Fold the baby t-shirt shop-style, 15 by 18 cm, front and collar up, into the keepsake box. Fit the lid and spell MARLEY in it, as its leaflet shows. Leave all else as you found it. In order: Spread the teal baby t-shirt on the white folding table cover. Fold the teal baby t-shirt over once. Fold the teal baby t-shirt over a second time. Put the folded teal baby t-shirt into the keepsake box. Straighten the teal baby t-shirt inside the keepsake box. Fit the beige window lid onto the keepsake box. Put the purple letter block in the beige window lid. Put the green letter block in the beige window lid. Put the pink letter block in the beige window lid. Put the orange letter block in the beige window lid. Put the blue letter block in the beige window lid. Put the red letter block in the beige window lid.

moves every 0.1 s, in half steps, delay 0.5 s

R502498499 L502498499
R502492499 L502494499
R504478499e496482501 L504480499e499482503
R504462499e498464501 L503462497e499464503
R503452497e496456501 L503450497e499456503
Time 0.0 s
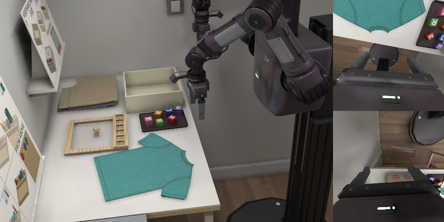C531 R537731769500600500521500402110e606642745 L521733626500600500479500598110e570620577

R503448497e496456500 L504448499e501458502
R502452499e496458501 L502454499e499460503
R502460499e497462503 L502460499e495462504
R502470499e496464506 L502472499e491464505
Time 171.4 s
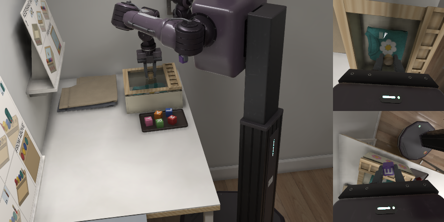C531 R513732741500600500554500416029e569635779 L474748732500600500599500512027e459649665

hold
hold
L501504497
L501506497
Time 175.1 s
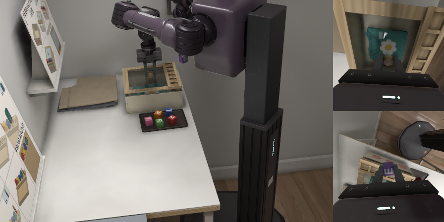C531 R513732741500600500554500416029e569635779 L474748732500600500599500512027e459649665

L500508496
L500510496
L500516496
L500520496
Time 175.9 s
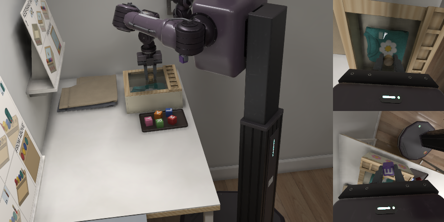C531 R513732741500600501554501416029e569635779 L474751732500600500599500512027e460652666

hold
hold
L500526496
L500532496
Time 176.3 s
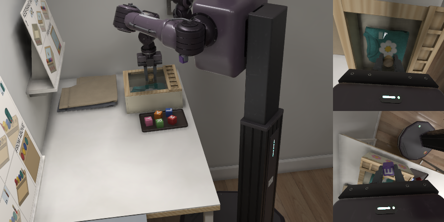C531 R513732741500600500554501416029e568635779 L474752732500600500599500512028e460652666

L500534496
L500538496
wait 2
L500528496
L500518496
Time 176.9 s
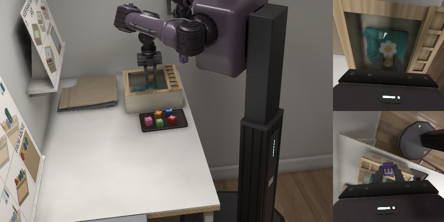C531 R513732740500600501554501416029e568635779 L474752732500600500599500512027e460653666

L500510496
L500502496e503494501
L500498496
L500494496
hold
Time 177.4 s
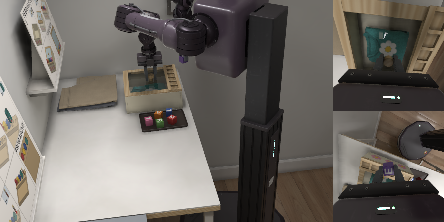C531 R513733741500600501554501416029e568635779 L474752732500600500599500512027e460653666

hold
R500498496500500500500
hold
R501500497
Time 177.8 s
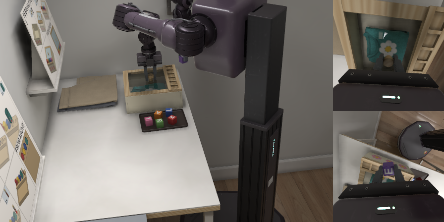C531 R513733741500600500554500416029e569635779 L474752732500600500599500512027e460652666

L501498497
L501502497500500500517
hold
hold
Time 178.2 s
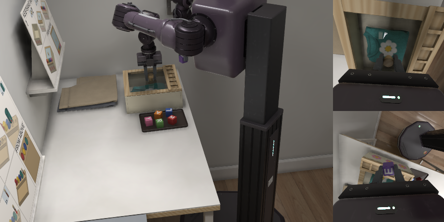C531 R513732741500600500554500416029e569635779 L474752732500600500599500512027e460651666

hold
hold
hold
hold
hold
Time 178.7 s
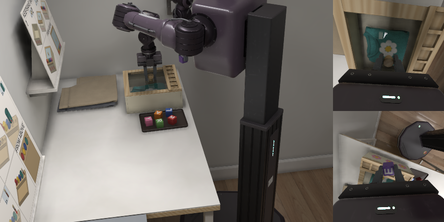C531 R513732741500600500554500416029e569635779 L474752732500600500599500512036e460651666

L501488497
L501474497
L500466496
L500464496500500500503
L500464494
L498464488500500500504
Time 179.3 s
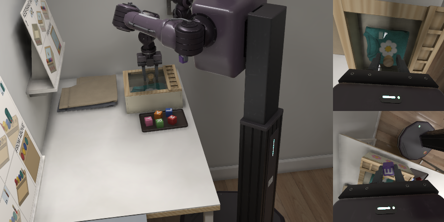C531 R513733741500600500554500416029e569635779 L474752732500600500599500512044e460651666

L494464472
L488464458500500500506
L481468441e471474451
L479474429500500500507e469470441
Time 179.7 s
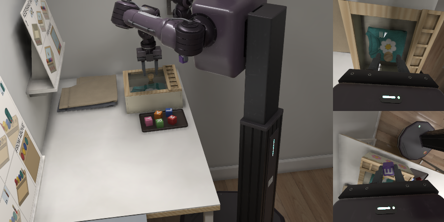C531 R513732741500600500554500416029e569635779 L474745732500600500599500512044e459648665

L478482427500502500500e473472442
L479488429500504500500
L480492431500506500500
L479492429499506498500
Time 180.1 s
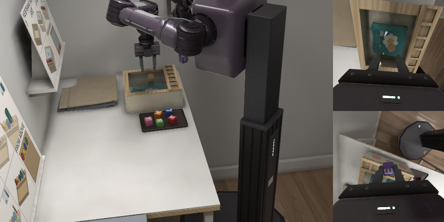C531 R513733741500600500554500416029e569635779 L472737726500600500599500512044e455643659

R497498499500494500500 L476492428499506498500
R496498500500488500500 L476492428500506500503
R493500503500484500500 L478494427498506501500e490490435
R491500504500480500500 L478494427498506501500e494490434
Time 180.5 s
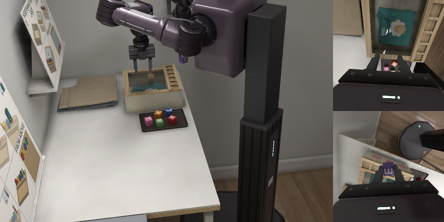C531 R513732741500600500554500416029e569635779 L467734710499600501600501510051e449638645

R491500505500474500500 L476494428500506500500e496494429
R490502506500472500500 L478494427500506500500
R486504508500470500500 L478494425500506500500
R486504508503468501500e483492494 L476496426500506500500
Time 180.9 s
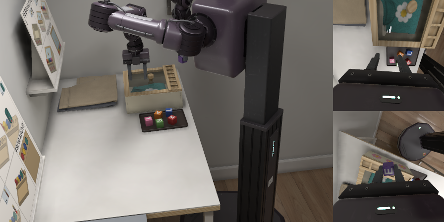C531 R512733741500600500559500419029e569635779 L462732695500600501600500505051e444636630

R485504506503466501500 L475496424498506501500
R484504508500468500500 L477496423498506501503
R487506509500468500500 L477496423500506500500
R486508508500468500500 L478496425500506500504e525512426
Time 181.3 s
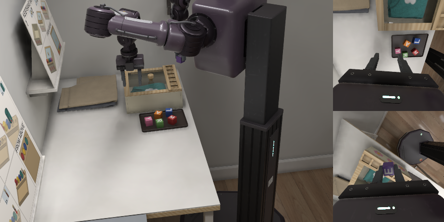C531 R509733743500600500573500432029e567634779 L456731679500600501600500500054e443635613

R486508508500468500500 L478496427e528510433
R486510508501468502500 L478498431498504501500
R487512509501468502500 L479498435498506501500
R485512510500468500500 L481498441
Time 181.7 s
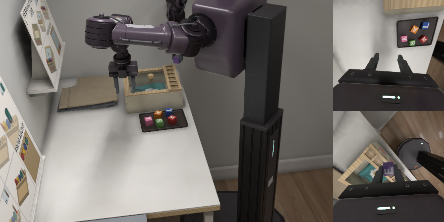C531 R506734745500600500588500452029e564633778 L451730663500600500600500496054e446637595

R484516508500468500500 L485498446500504500500
R486522508500470500500 L487498449500504500500
R488526509500474500500e478502493 L487498456
R490524508501478502500e481506495 L487498462498502501500
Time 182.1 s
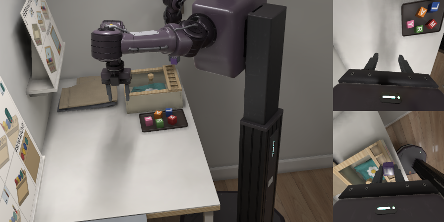C531 R502737747500600500597500476029e561633777 L445730647500600500600500492058e452640579

R491518505501482502500e487512499 L490498468e515504483
R495514504500486500500e489516500 L494498474500502500500e512496487
R499508503 L499498487
hold
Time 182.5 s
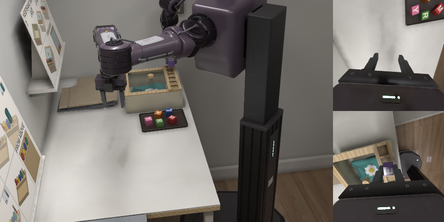C531 R498741749500600500600500499029e557634776 L441730636500600500599500489058e459647567

hold
hold
L502498499
hold
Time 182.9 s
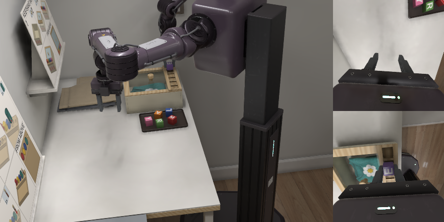C531 R496745750500600500599500512029e554636776 L439730629500600500599500487058e464649562

hold
R504500499
R504502499
R504506499
R504508499
R504510499
R503510501
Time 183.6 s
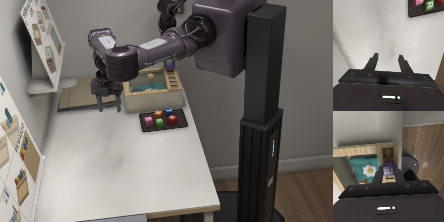C531 R496745750500600500599500512029e554637776 L439730629500600500599500487058e464649562

R503512501
R502510499
R504508499
R504506500
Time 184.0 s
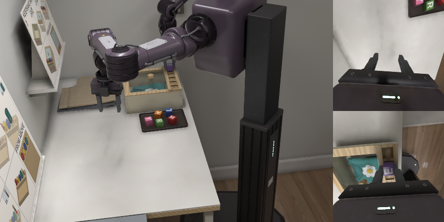C531 R496747749500600500599500512029e554637776 L439730629500600500599500487058e464649562

hold
L503498501
hold
hold
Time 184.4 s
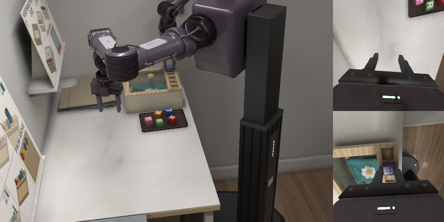C531 R496749749500600500599500511029e553639776 L439730629500600500599500487058e464649562

R504502500
R504500500500500500510
R504500500500500500507
hold
hold
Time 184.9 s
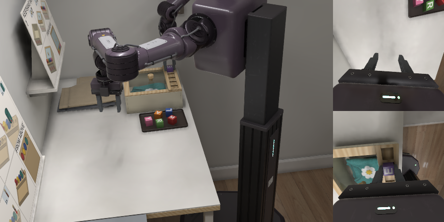C531 R496749749500600500599500511029e553639776 L439730629500600500599500487058e464649562

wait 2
R502498499
R502486499
R503476501
R503472501
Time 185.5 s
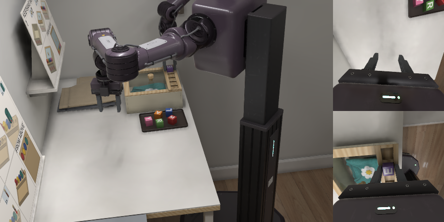C531 R497749749500600500599500511036e553639776 L439730629500600500599500487058e464649562

R502474499
R502484499
hold
hold
R503500501500500500464
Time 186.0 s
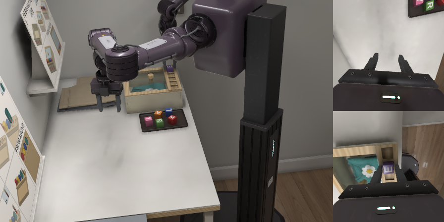C531 R497746750500600500599500511036e554638776 L439730629500600500599500487058e464649562

hold
hold
hold
hold
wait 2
